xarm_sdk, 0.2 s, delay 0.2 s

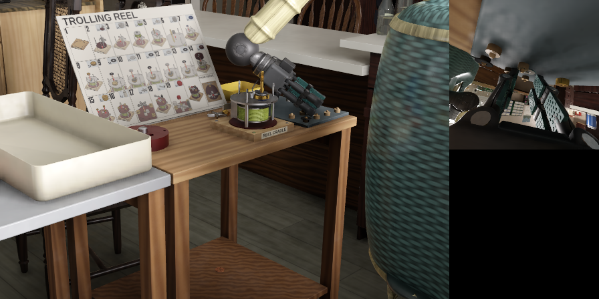R 542 -285 39, -74 -37 -56, 44 -90 0, 32. Camera -363 1101 473, 62 -71 -33, -75 -66 1
arm.set_servo_cartesian([541.5, -284.5, 38.8, 179.8, 56.1, 26.1])
arm.set_gripper_position(242)

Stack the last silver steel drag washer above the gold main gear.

arm.set_servo_cartesian([541.6, -284.8, 35.6, 179.4, 55.8, 25.8])
arm.set_gripper_position(189)
